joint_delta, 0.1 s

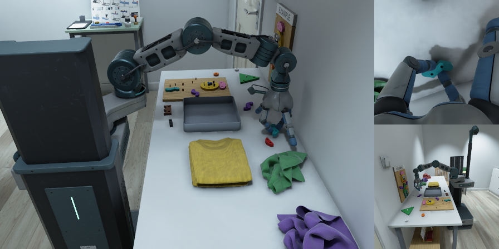R joints 48 48 57 57 0 66 -22, 117 -639 29, 0 0 -100, 28 -96 0, 12, tips 0 -14 157, 116 0 145, 0 16 157, -116 0 145. Torso joints 509. Base. Camera -801 -298 644, 84 -2 -54, -4 -100 -3

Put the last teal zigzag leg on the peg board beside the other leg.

R480514453519500528531488t500510495i493500505m500485493r507500505 B500500500
